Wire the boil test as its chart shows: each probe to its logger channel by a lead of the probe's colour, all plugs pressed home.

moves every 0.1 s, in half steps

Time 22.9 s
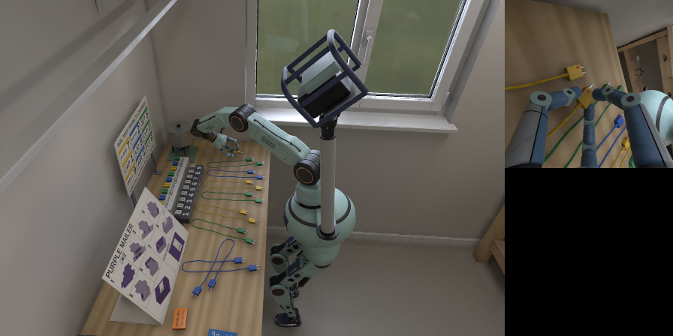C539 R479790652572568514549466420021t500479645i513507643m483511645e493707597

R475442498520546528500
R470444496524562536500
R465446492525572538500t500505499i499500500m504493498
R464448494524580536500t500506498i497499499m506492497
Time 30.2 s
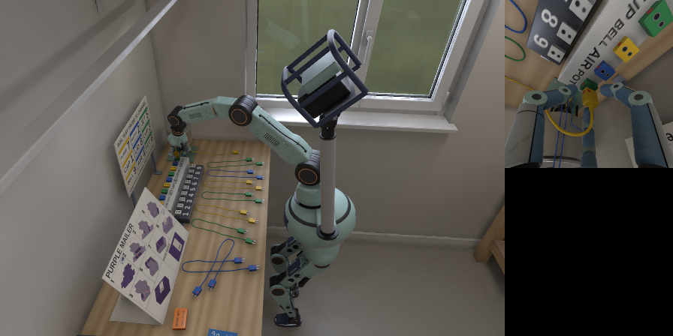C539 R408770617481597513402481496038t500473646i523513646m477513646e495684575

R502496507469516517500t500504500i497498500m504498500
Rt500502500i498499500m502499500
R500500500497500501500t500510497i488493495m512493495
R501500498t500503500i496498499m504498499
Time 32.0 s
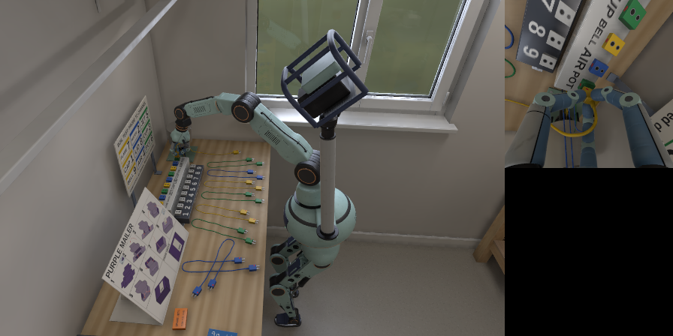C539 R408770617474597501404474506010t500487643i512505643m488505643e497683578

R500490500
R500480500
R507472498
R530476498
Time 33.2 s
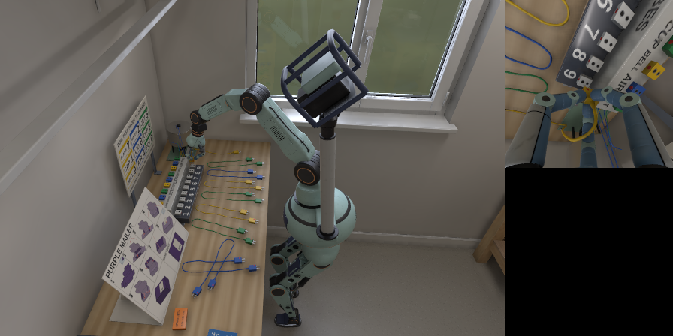C539 R427777616476597501403476507010t500487643i512505643m488505643e506673577

hold
hold
R500508500501500498500
R500514500
R500514500503498499500m520492487
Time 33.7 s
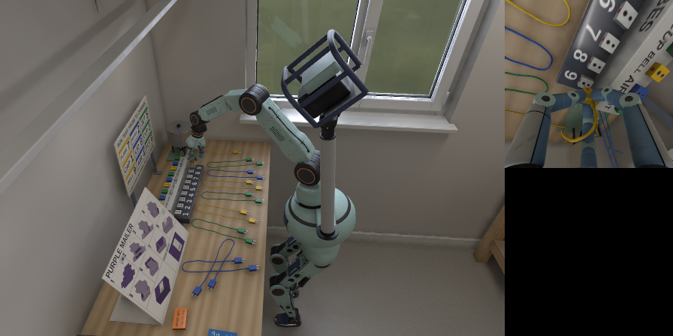C539 R427779616477597501403477507010t500487643i511505643m488505643e505674577

R501508498
R501508498500500500500
R500508500
R499508502
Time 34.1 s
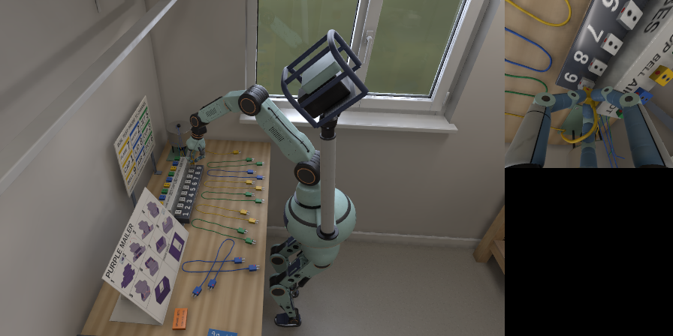C539 R427781616477597501403477506010t500487643i512505643m488505643e504674577

R500508500
hold
hold
hold
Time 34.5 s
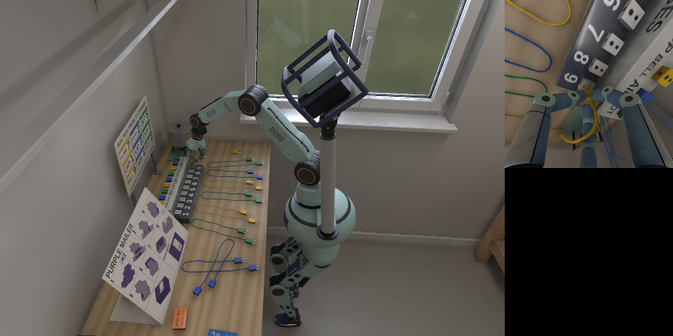C539 R427781616477597501403477506009t500487643i512505643m488505643e504674577

R500510500t500512494i479493487m522492486
R502516501m522492485
R502522501i479492486m522491485
R503524499
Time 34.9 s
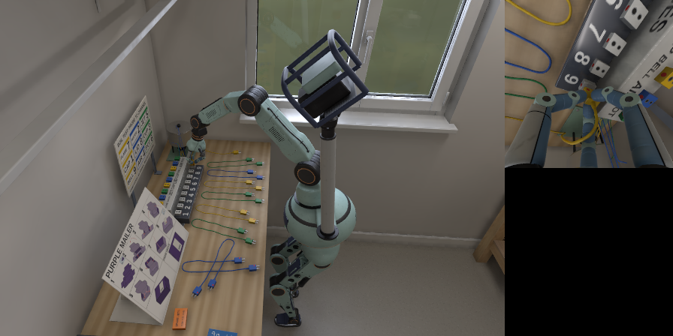C539 R427783616476597502403476506009t500488642i511506643m489506643e504675578

R503526499
R500528500
R500522500
Rt500511493i480489487m520489486
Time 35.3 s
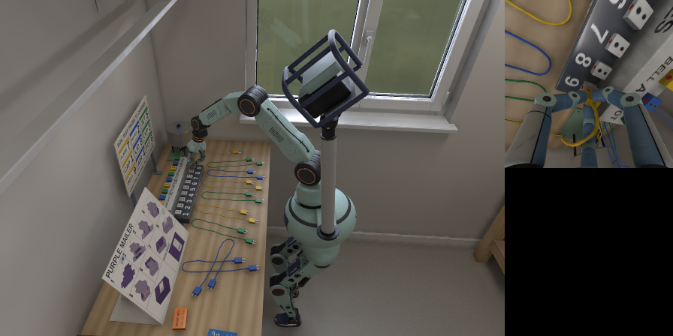C539 R427784616476597502403476506009t500489642i512507642m489506642e503676578

hold
hold
R498508499t500510495i479489487m521489487
R498500499
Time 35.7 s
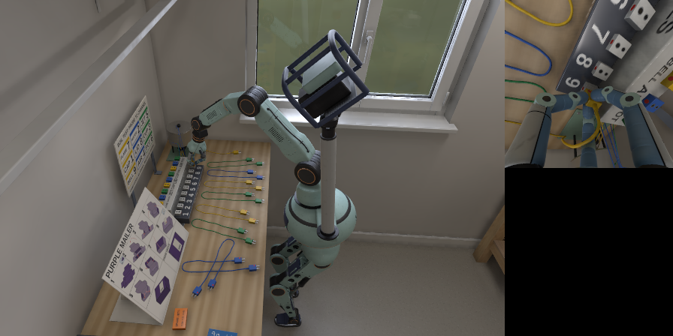C539 R428785616476597502403476506007t500491640i512505642m489505642e503676578

R498496499
R500496500
R500496500t500512494i478489485m522489485
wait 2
Rt500513493m523489485
R500498500t500512494i479490487m521490487
R500502500t500509495i482492489m518492489
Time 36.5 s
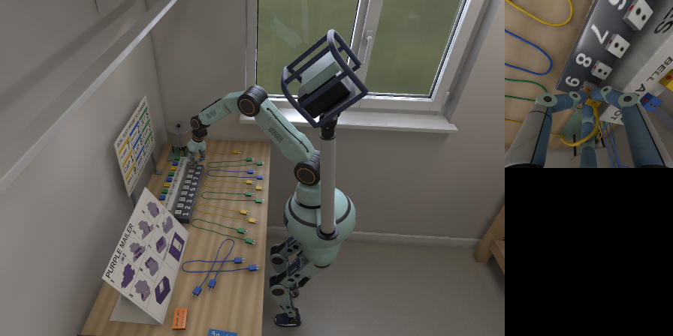C539 R427784616477597501403477506007t500489642i512504644m488504644e503675578

R500506500t500508496i484493490m517493490
Rt500504499i489496494m511496494
Rt500495502i500502500m501502500
Rt500489504i507506503m493506503
Rt500488504i508507503m492507503
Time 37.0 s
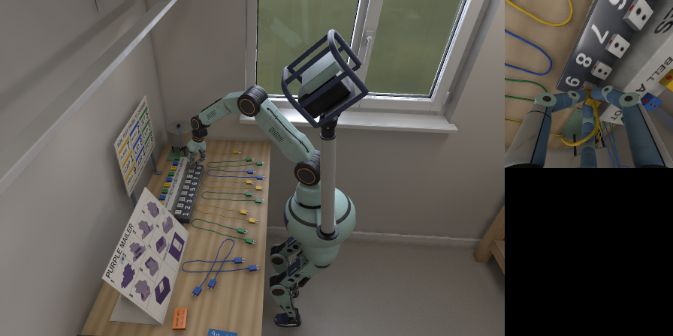C539 R427784616477597501403477506013t500485644i514506644m487506645e503675578

Rt500491503i508507503m491507503
Rt500496501i504503501m495503501
Rt500499500i501501500m499501500
Rt500499500i501500500m499500500
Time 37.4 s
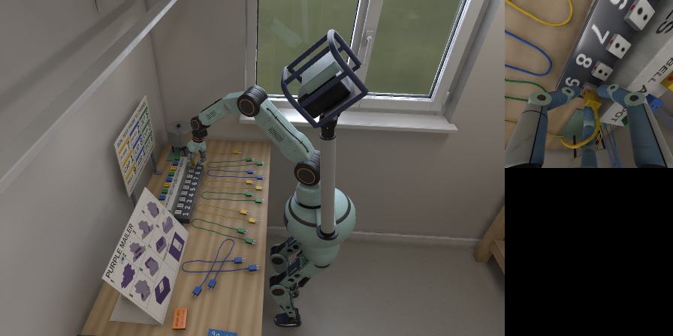C539 R427785616477597501403477506031t500477647i520512647m479512647e503676578

R500492500
R503478499t500495500i505503500m496502500
R505454498t500494500i506503500m495503500
R506432496
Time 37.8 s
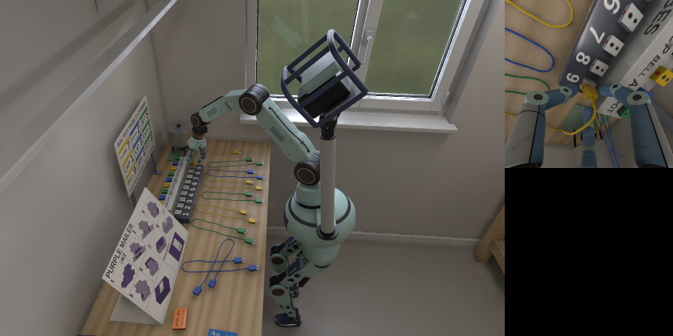C539 R428778616477597501403477506040t500472647i525514647m476514647e505673577

R505408491501498498500
R511400487501494496500
R532416488503478492500
R558442491507462486500
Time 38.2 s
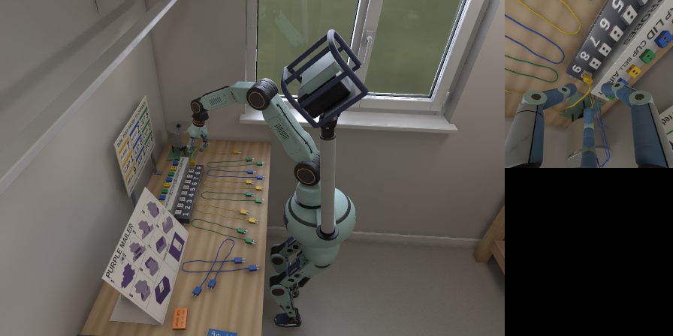C539 R433759613480598501402480494044t500470647i526515647m474515647e513665572

R580474496510444478500
R594498498507430473500
R597518500503424467500
R595532501499426466500
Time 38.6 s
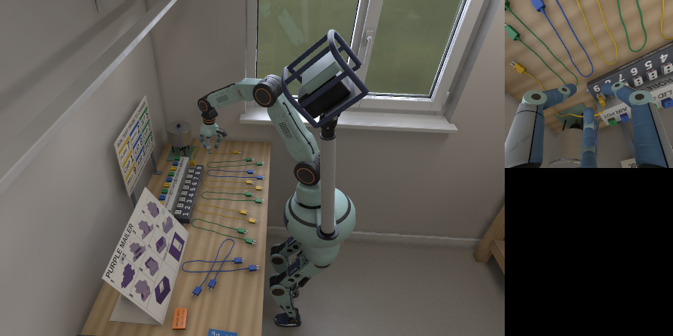C539 R454759613500600501416501446044t500470647i526515647m474515647e519660570

R593540500493426464500
R591542500489426464500
R591544500483426464500
R589544499479430463500
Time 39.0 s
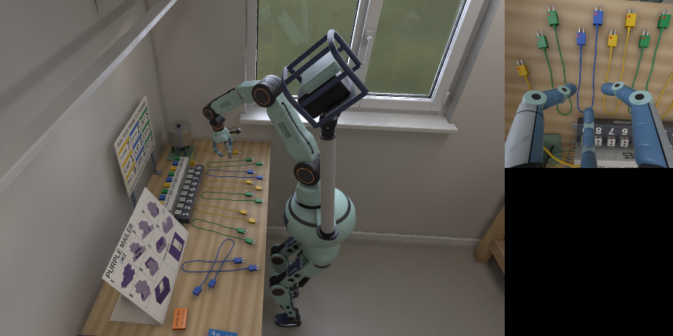C539 R474768613525597499457510410044t500470647i526515647m474515647e518661571

R589544499473432463500
R589544501468432464500
R585544500466436465500
R583546499462438464500
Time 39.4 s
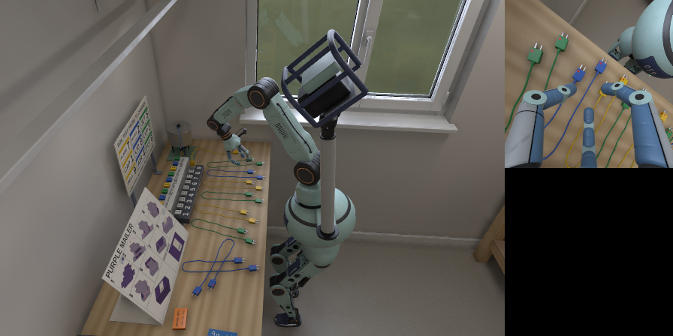C539 R494777613551586496506492401044t500470647i526515647m474515647e514665576

R578548500461446465500
R570548499464456471500
R556540498475472481500
R536526500488486492500
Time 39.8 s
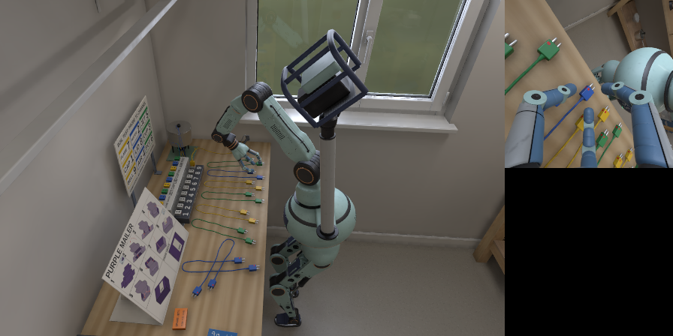C539 R507786613567574495529467410044t500470647i526515647m474515647e508673581

R519512500495494496500
hold
hold
R505508491
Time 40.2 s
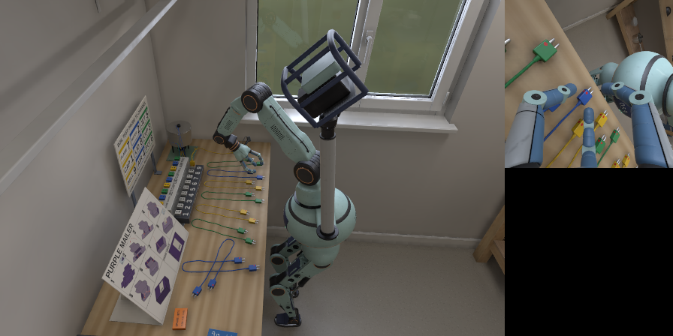C539 R509787613568573495530466411044t500470647i526515647m474515647e507674582

R515516482501498498500
R524524472501496498500
R528534467499496497500
R520536477
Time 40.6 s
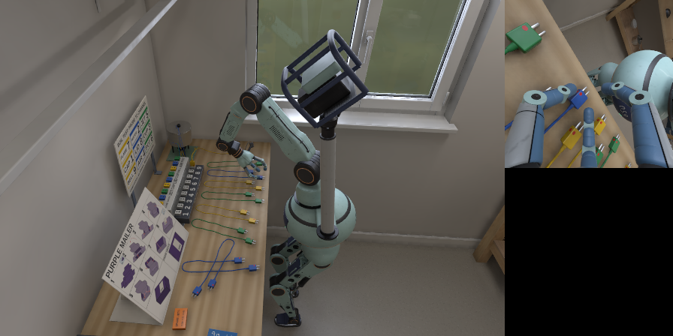C539 R514793607570572496532465412044t500470647i526515647m474515647e506674581

R512532489
R506524496
R503516499t500506500i495497500m505497500
R498510499
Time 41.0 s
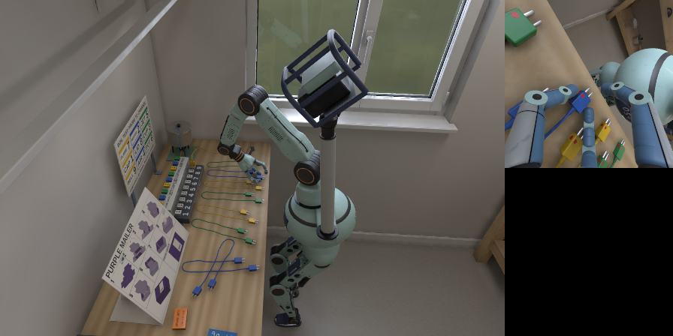C539 R515798606570572496532465412038t500475646i525514647m476514647e504677582

R496510499i495497500
Rt500502499i494497498m505496498
Rt500506498i489494495m510493495
Rm509493496
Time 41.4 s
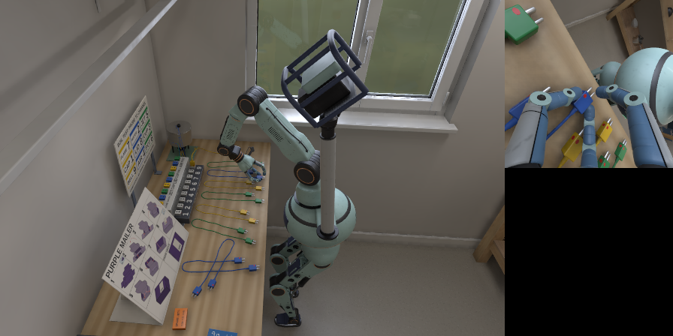C539 R515798606570572497532465412023t500480645i516509644m482512645e503678582

Rt500499501i499500500m501498500
Rt500499501
Rt500501500i502502502m502496499
Rt500505498i495497497m509492495
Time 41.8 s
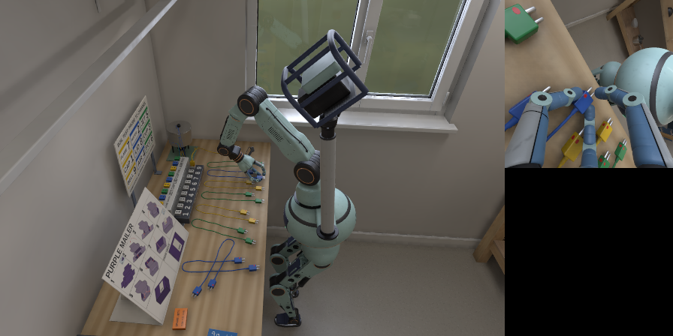C539 R515798606569572496532465412024t500480645i516509645m482512646e503678582

Rt500509496i488493494m515489492
Rt500509496
Rt500510496
Rm510487494
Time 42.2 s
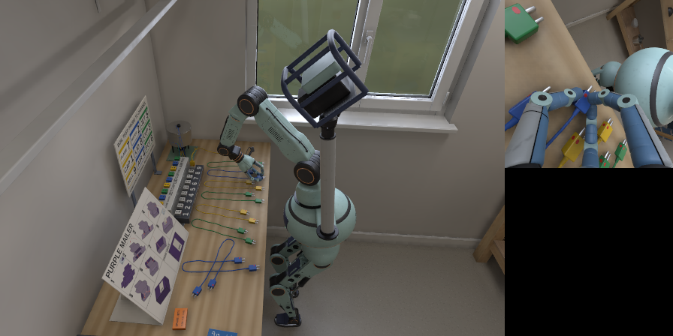C539 R515798606569572496532465412013t500481644i505503640m487513645e503678582

Rm508486494
Rm508485494
hold
hold
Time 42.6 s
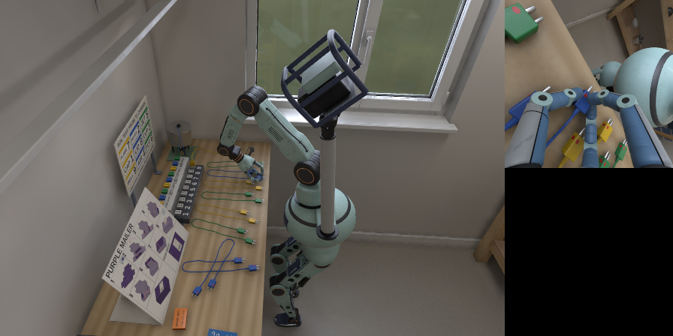C539 R515798606569572496532465412013t500481645i505503639m486513645e503678582

Rm508484493
hold
hold
R500496500
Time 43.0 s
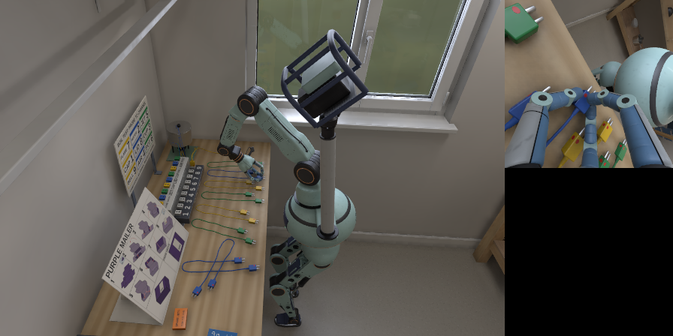C539 R515798606569572496532465412013t500481645i504503639m486512645e503678582

R498488499
R493470502503504503500t500509497i502501502m505485495
R484452503509512505500t500506498i507504504m501490498
R464444507519530513500t500505498i508505504m500492498
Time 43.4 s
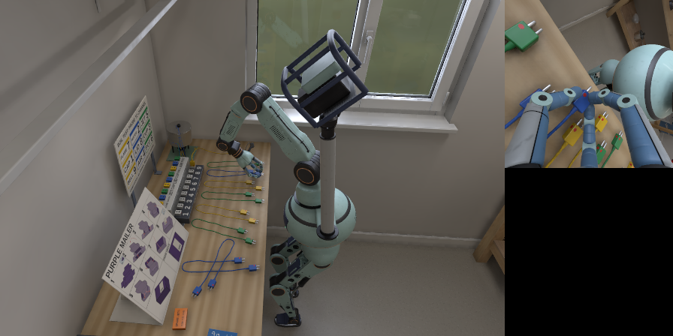C539 R512791606567574495527470408017t500480646i508505642m483510646e507673580

R439446511529550521500
R419448514536566525500m504493497
R408452515538576526500i501500500m506493497
R404452515535582527500t501506498i498498499m508492496
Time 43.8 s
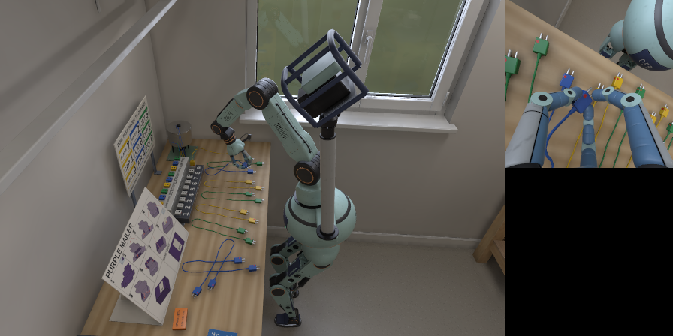C539 R494780609547588488480497402021t500480645i512507643m481510646e513667578

R404452515529584525500t501508497i496497498m510491495
R401452517524586523500t501509497i495497498m511490494
R399452518517588523500t501510495i494497497m512490493
R397450517511588523500t501511495i495497497m513488492
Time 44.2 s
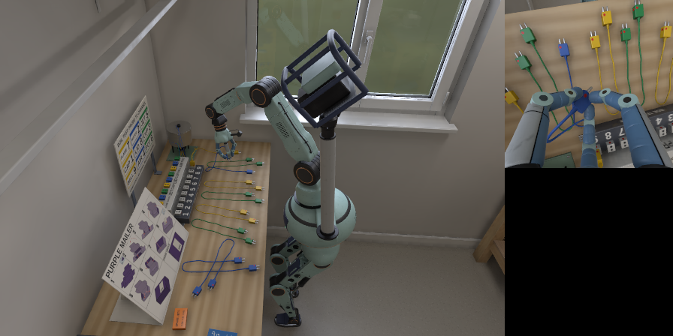C539 R474771612523596482430503428016t500481646i508504641m483511646e516664577

R395452517507586522500
R392454511509576516500i498499499
R392462505514560509500m511486492
R397474492533528497500
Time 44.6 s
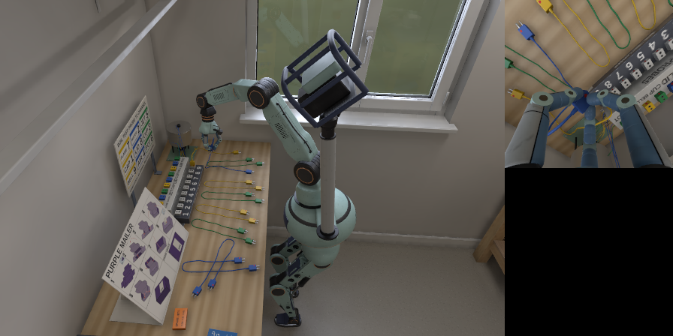C539 R448760614502599486402499479013t500481645i504502639m484512646e514666577

R398486482554500485500
R397492473568484481500
R398496471575480484500
R400498470582480490500
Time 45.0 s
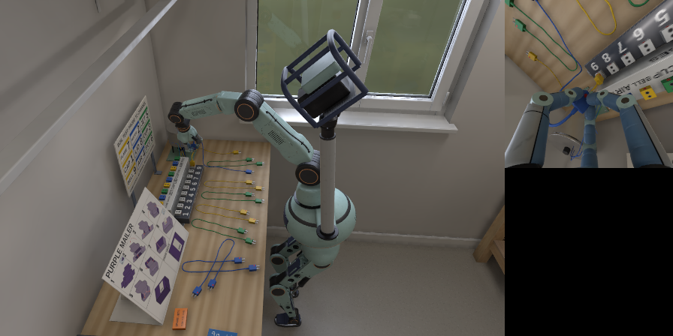C539 R427758610513593535406522475013t500481645i504502639m484512646e500674566

R405502469582480496500
R409518469572482500500
R421536471558486503500
R446550479537490502500t501511495m510485493
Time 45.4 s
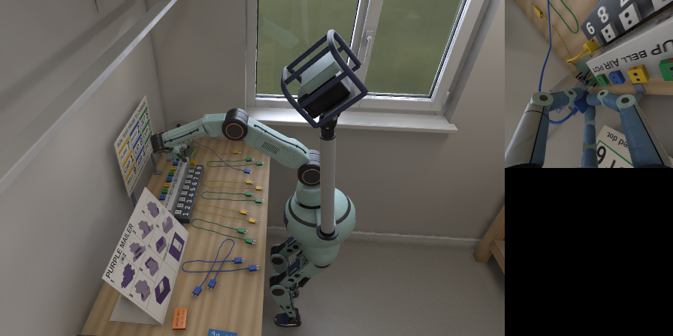C539 R409761605507567574408533479013t500481645i504502639m484512646e487689554

R469554485519494500500
R487542494
R496522499t501509496i503501501m507486494
R500508500t501505498i507504504m502490497
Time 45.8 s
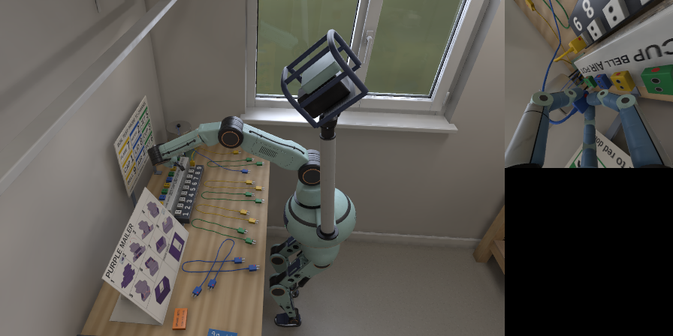C539 R406769604506563577408534480014t500481645i505503640m483511646e482696551

R500502500500498500500t501504498i508505504m501492498
R500500500m503493498
hold
hold
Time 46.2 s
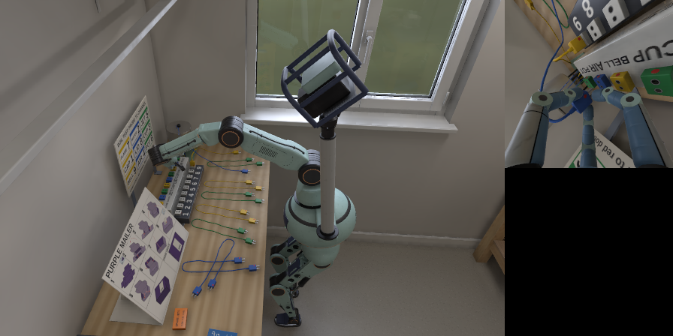C539 R406769604506563577408534479021t500481645i512507643m480510647e483696551

hold
R501506498496492494500
R501510496493486489500t501504499m506494497
R501510498492482487500
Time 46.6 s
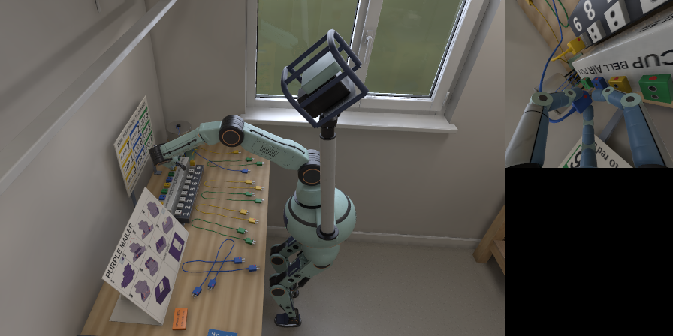C539 R406770603504565576412538472021t500481645i512507643m480510647e483695551

R499510497491484489500
R499508497494490494500
R500508500m507495497
R500508500
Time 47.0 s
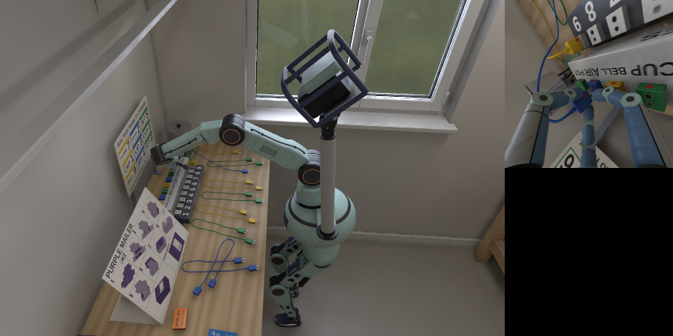C539 R406772603502568573416540465021t500480646i512507643m481511647e484694552

R500508500
R500510500t500505498i500500501m508493496
R499510502t500507497i499500500m510492495
R499510502501500498500t500508496m511491494
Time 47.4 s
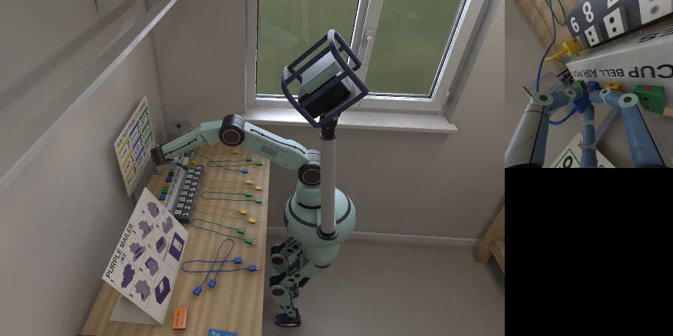C539 R406773603502568573416540465017t500481645i508504642m482511646e483695552

Rt500510496i500501500m513490493
Rt500511495i499500500m515489492
R501506503m515488491
Rm515487491
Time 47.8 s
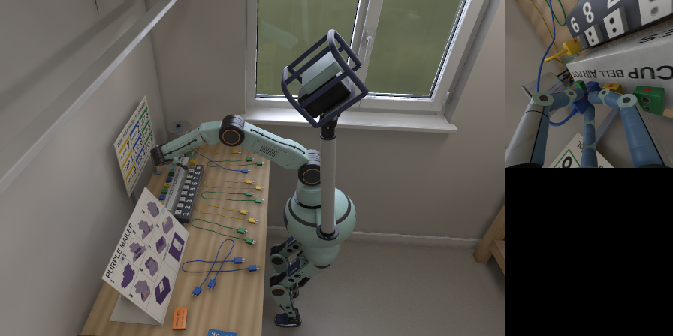C539 R406773603502568573416541465015t500482645i507504641m482511646e483695552

R501506503t500511495i499501500m516486490
R500510506
R501514509i500501500
R501516509i502501501m515485490
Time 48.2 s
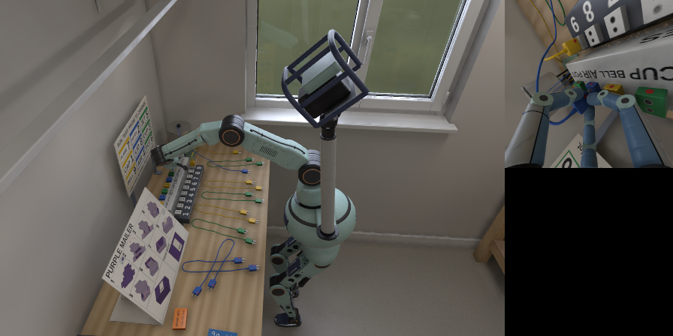C539 R406774604502568573416540465013t500482645i504503639m482511646e483695552

R500516506i504502503m514485491
R501514504i507504505
hold
hold
R501506503t500515493i506504503m518481487
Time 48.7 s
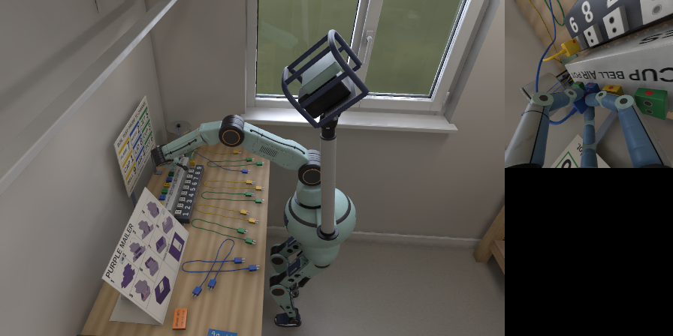C539 R406774604502568573416540465012t500482645i502502639m482511646e483695552

R500502500t500513493i502501501m517484489
R500502500t500504498i501500500m506494497
R500502500t500498500m499500500
Rt500496500i503502500m497501500
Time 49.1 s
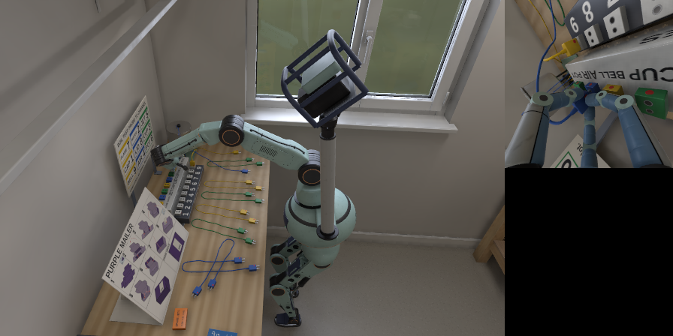C539 R406774604502568573416541465013t500481645i502502639m482512646e483695552

Rt500495500i505503501m496502500
Rt500496500
Rt500498501i506503503
Rt500501500i507504503m500499500
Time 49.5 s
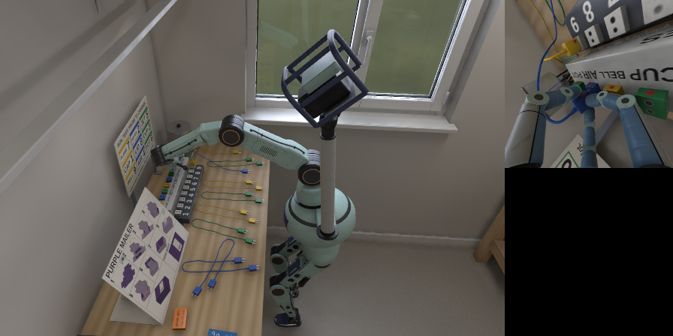C539 R406774604502568573416541465019t500476645i503502637m478514646e483695552

R500502500497502501500t500498501i516509506m498500500
R499498508481510512500t500496501i523513508
R499494516462522523500t500494501i530517509m496502500
R501492515449530531500t500495501i532519509
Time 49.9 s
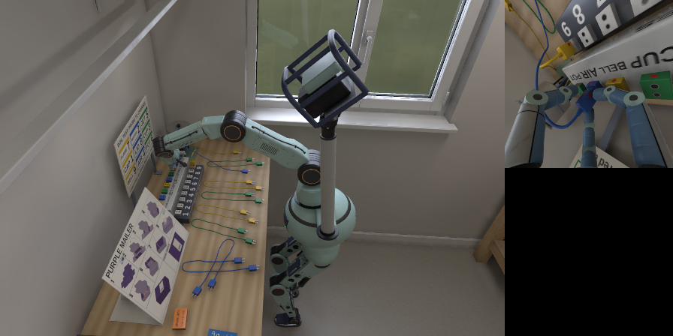C539 R406773606501581559408524468035t500473646i518509643m476514646e485692556

R503492510441534537500t500498500i527517506m499500500
R506490508435536541500i522514504
R506488508433538542500t500503500i508505503m503498500
R506486508436536539500i498498501
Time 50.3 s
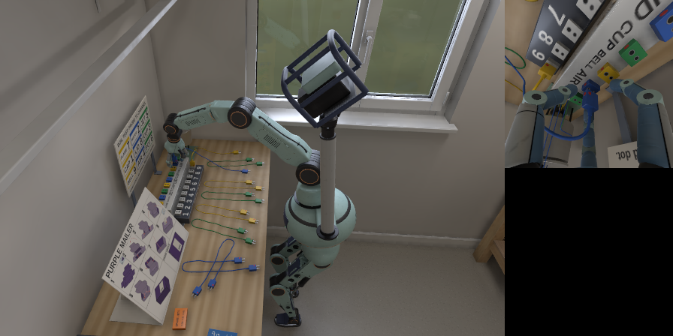C539 R407771606485597518401486492050t500473646i537522648m476514646e493683567

R504486512447530532500t500504500i489493499m504498500
R501492509468518521500t500504500i487493498m504498500
R499496504t500501500i493496499m501500500
Rt500506498i492496497m508496497
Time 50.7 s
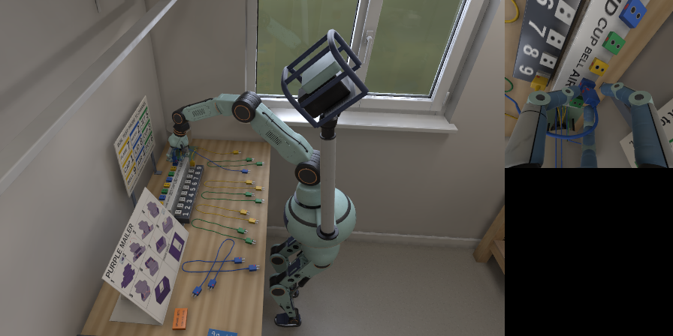C539 R407770607474597502404474506035t500476646i525514647m479512646e498680573

Rt500501500i496498500m501499500
Ri496498500
hold
Rt500504499i495497498m505497498
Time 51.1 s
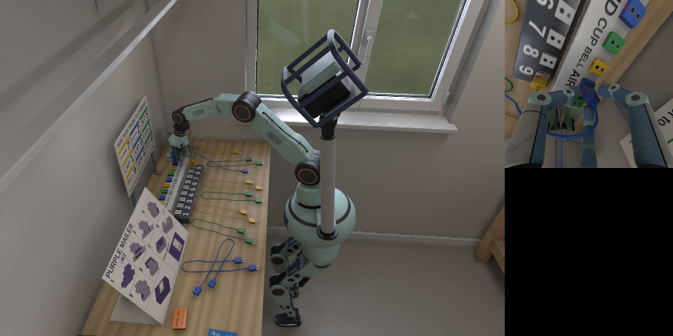C539 R407770607474597502404474506029t500478646i521512646m481511646e498680573

Rt500511496i488493494m514492494
Rt500509501i492495501m508495501
Rt500507501i494496502m502499502
Rt500498500i500500501m500501500
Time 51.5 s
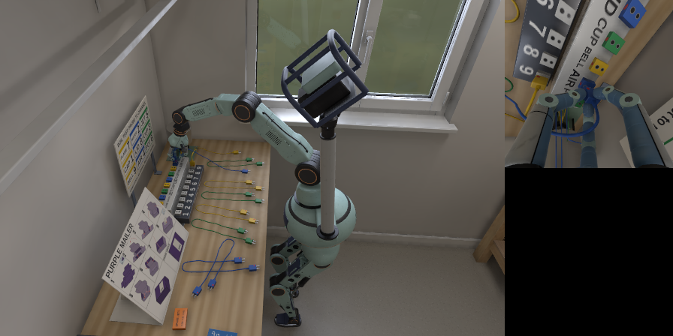C539 R407769607474597502404474506013t500487646i514508647m487507647e498680573

Rt500505495i489494492m512494491
R500502500t500512491i481490484m521488483
Rt500514491i480489485m520489485
Rt500513493i482491488m519491488
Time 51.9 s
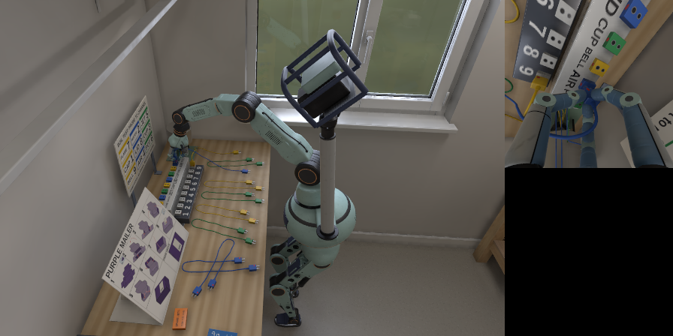C539 R407770607474597501404474506009t500487643i512506643m489505643e498680573

Ri483492489
hold
Ri482492489
hold
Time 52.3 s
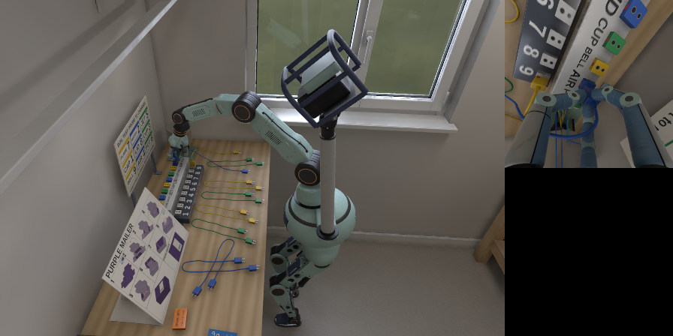C539 R407770607474597502404474506009t500488643i513506643m489505643e498680573

hold
R500496500
hold
hold
hold
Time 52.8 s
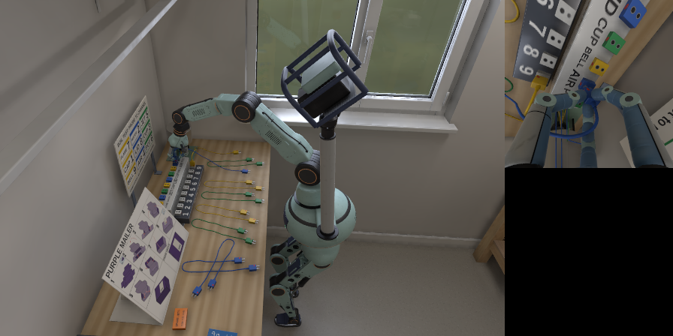C539 R407770607474597502404474506009t500488643i513506644m489505643e498680573

R501494498
R503488499
R504480499499500502500
R508476501i482492488m519492487
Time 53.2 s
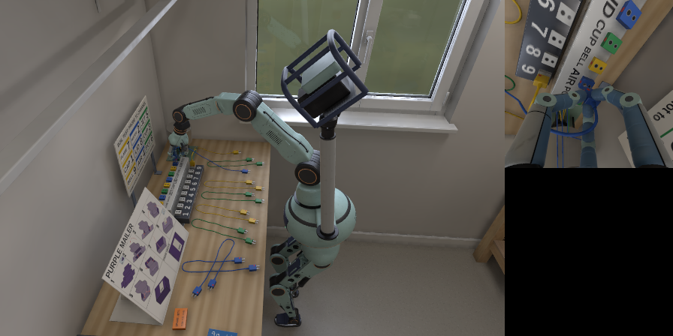C539 R408767607474596501404473506009t500488643i513506644m489505643e499678573

R530476500
R556486496
R576510494
R580536494499502497500
